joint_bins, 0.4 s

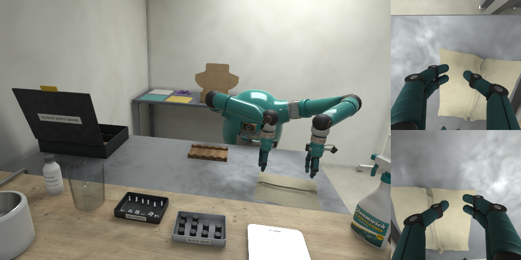R joints 135 34 -93 74 -67 83 68, 547 27 63, 0 0 -100, -100 5 0, 26, tips 0 -22 145, 12 21 146, -12 21 146. L joints 134 70 -102 91 -69 81 42, 562 234 66, 1 1 -100, 100 -5 1, 27, tips 0 23 145, 12 -21 147, -12 -21 147. Torso joints 373. Base. Camera 1613 -125 621, -92 -15 -36, -17 98 3

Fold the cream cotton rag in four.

133 136 129 156 129 124 148 52 128 128 128 128 128 128 128 128 128 135 142 125 153 127 127 139 54 128 128 128 128 128 128 128 128 128 127 128 128 128
